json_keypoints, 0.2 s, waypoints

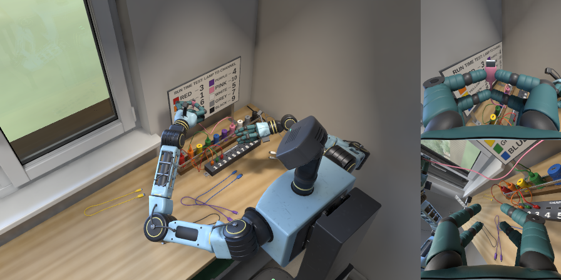R 490 -158 230, 55 78 -30, 28 -51 -81, 31, tips 18 -23 131, 19 24 131, -19 24 131, -19 -23 131. L 603 -8 416, 54 -84 -8, -84 -53 -12, 10, tips 19 13 108, 19 -14 109, -19 -7 109, -19 6 109. Base. Camera -286 624 1294, 56 -44 -70, -64 -77 -2
{"right": {"points": [423.9, -251.4, 265.8, 482.9, -144.9, 250.7, 497.3, -171.0, 209.3], "thumb": [18.4, -23.4, 131.2], "index": [18.6, 23.7, 131.1], "middle": [-18.6, 23.6, 131.1], "ring": [-18.6, -23.3, 131.0]}, "left": {"points": [537.9, 92.5, 425.3, 590.3, -15.9, 413.8, 615.4, 0.1, 417.3], "thumb": [18.6, 12.6, 108.3], "index": [18.6, -13.5, 108.6], "middle": [-18.6, -6.5, 108.8], "ring": [-18.6, 6.1, 108.9]}, "base": [0.0, 0.0, 0.000]}

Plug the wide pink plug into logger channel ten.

{"right": {"points": [453.4, -216.6, 260.4, 486.9, -98.5, 264.4, 492.3, -109.6, 214.6], "thumb": [18.4, -24.0, 131.1], "index": [18.6, 23.4, 131.1], "middle": [-18.6, 23.8, 131.0]}, "left": {"points": [530.5, 109.4, 402.9, 565.1, -0.9, 369.3, 582.8, 4.1, 376.9], "thumb": [18.6, 10.9, 107.9], "index": [18.6, -10.3, 106.9], "middle": [-18.6, -2.9, 106.4], "ring": [-18.6, 2.4, 106.4]}, "base": [0.1, 0.1, 0.000]}
